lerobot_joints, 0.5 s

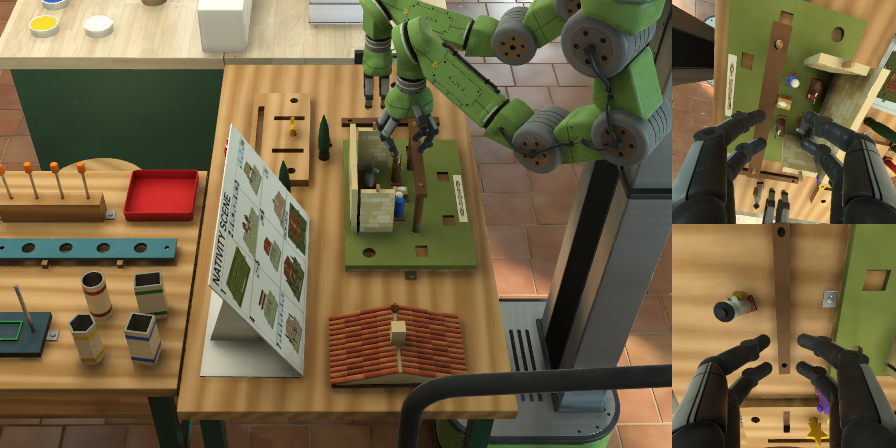R joints 21 -26 56 67 139 119 27, 406 -325 79, 0 0 -100, -2 100 0, 29, tips 18 -22 147, 18 23 146, -18 22 147, -18 -22 147. L joints -39 -28 70 70 58 -145 -70, 358 -32 187, 0 -1 -100, 98 22 0, 40, tips 18 28 147, 18 -28 147, -18 -28 146, -18 28 147. Torso joints 823. Base. Camera 517 1375 1383, -1 -70 -71, -100 1 1
{"right_j1.pos": 21.4, "right_j2.pos": -26.1, "right_j3.pos": 55.9, "right_j4.pos": 67.3, "right_j5.pos": 139.5, "right_j6.pos": 119.5, "right_j7.pos": 27.0, "right_grip.pos": 23, "right_thumb_x.pos": 18.5, "right_thumb_y.pos": -22.5, "right_thumb_z.pos": 146.7, "right_index_x.pos": 18.4, "right_index_y.pos": 22.7, "right_index_z.pos": 146.4, "right_middle_x.pos": -18.4, "right_middle_y.pos": 21.9, "right_middle_z.pos": 146.7, "right_ring_x.pos": -18.4, "right_ring_y.pos": -22.5, "right_ring_z.pos": 146.8, "left_j1.pos": -39.3, "left_j2.pos": -28.2, "left_j3.pos": 69.9, "left_j4.pos": 70.0, "left_j5.pos": 57.8, "left_j6.pos": -144.7, "left_j7.pos": -70.4, "left_grip.pos": 32, "left_thumb_x.pos": 18.2, "left_thumb_y.pos": 28.4, "left_thumb_z.pos": 147.1, "left_index_x.pos": 18.4, "left_index_y.pos": -28.1, "left_index_z.pos": 146.6, "left_middle_x.pos": -18.4, "left_middle_y.pos": -28.4, "left_middle_z.pos": 146.2, "left_ring_x.pos": -18.4, "left_ring_y.pos": 28.1, "left_ring_z.pos": 146.7, "t1.pos": 822.8, "forward.pos": 0.0, "left.pos": 0.0, "turn_left.pos": 0.0}

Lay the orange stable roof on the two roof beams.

{"right_j1.pos": 21.4, "right_j2.pos": -26.8, "right_j3.pos": 57.3, "right_j4.pos": 66.4, "right_j5.pos": 139.6, "right_j6.pos": 119.2, "right_j7.pos": 27.2, "right_grip.pos": 23, "right_thumb_x.pos": 18.5, "right_thumb_y.pos": -22.6, "right_thumb_z.pos": 147.0, "right_index_x.pos": 18.4, "right_index_y.pos": 22.8, "right_index_z.pos": 146.4, "right_middle_x.pos": -18.4, "right_middle_y.pos": 22.2, "right_middle_z.pos": 146.7, "right_ring_x.pos": -18.4, "right_ring_y.pos": -22.8, "right_ring_z.pos": 147.0, "left_j1.pos": -19.3, "left_j2.pos": -28.2, "left_j3.pos": 70.1, "left_j4.pos": 70.4, "left_j5.pos": 58.5, "left_j6.pos": -146.2, "left_j7.pos": -66.3, "left_grip.pos": 32, "left_thumb_x.pos": 18.2, "left_thumb_y.pos": 28.2, "left_thumb_z.pos": 146.7, "left_index_x.pos": 18.4, "left_index_y.pos": -28.5, "left_index_z.pos": 146.2, "left_middle_x.pos": -18.4, "left_middle_y.pos": -29.2, "left_middle_z.pos": 146.2, "left_ring_x.pos": -18.4, "left_ring_y.pos": 28.6, "left_ring_z.pos": 146.3, "t1.pos": 821.5, "forward.pos": 0.0, "left.pos": 0.1, "turn_left.pos": 0.0}
